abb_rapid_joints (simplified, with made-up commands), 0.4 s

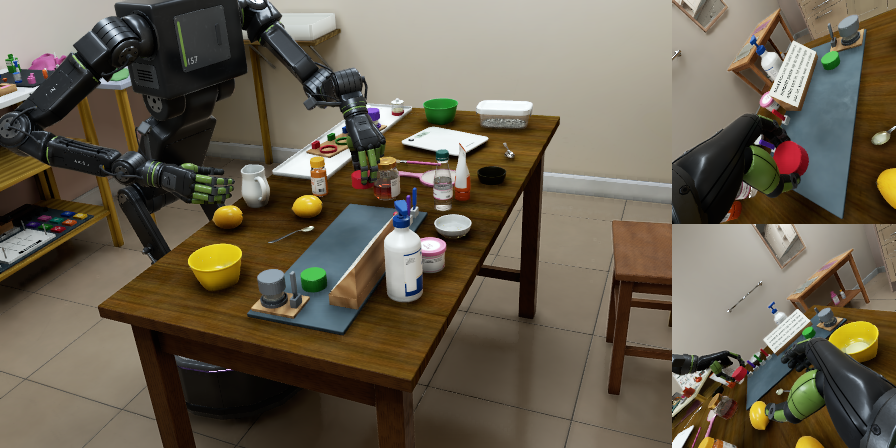R joints -35 52 -1 123 41 1 80, 379 -225 913, 41 88 -25, 90 -43 0, 66, tips 15 6 125, 21 87 126, 4 88 125, -12 88 122, -27 87 110. L joints 45 7 -38 78 27 -73 8, 591 23 873, 0 0 -100, -88 48 0, 45, tips 15 -16 124, 24 -75 125, 6 -75 125, -10 -42 56, -22 -41 51. Torso joints 440. Base. Camera 1586 -1137 1514, -61 65 -45, 75 65 -9
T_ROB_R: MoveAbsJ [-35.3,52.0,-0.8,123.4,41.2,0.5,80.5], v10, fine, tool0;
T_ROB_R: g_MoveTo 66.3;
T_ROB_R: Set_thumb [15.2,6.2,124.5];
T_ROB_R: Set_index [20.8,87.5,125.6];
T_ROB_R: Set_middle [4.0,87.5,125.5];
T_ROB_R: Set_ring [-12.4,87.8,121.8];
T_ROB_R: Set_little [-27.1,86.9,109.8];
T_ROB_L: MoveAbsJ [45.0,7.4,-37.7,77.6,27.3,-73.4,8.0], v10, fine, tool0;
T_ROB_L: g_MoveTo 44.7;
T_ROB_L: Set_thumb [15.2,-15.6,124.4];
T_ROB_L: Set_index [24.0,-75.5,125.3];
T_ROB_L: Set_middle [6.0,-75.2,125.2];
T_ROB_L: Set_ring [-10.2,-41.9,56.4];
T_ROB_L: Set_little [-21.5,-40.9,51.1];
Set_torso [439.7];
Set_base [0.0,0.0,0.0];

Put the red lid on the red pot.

T_ROB_R: MoveAbsJ [-35.4,52.0,-0.7,123.5,41.2,0.5,80.5], v10, fine, tool0;
T_ROB_R: Set_thumb [15.3,6.3,124.6];
T_ROB_R: Set_index [20.8,87.7,125.6];
T_ROB_R: Set_middle [4.1,87.1,125.9];
T_ROB_R: Set_ring [-12.4,88.3,121.6];
T_ROB_R: Set_little [-27.8,89.7,108.9];
T_ROB_L: MoveAbsJ [48.5,18.1,-36.7,90.8,35.2,-83.7,14.2], v300, fine, tool0;
T_ROB_L: g_MoveTo 29.9;
T_ROB_L: Set_thumb [18.2,-50.6,114.4];
T_ROB_L: Set_index [21.9,-57.3,121.3];
T_ROB_L: Set_middle [5.8,-58.1,120.0];
T_ROB_L: Set_ring [-10.5,-42.2,56.1];
T_ROB_L: Set_little [-21.1,-40.9,51.0];
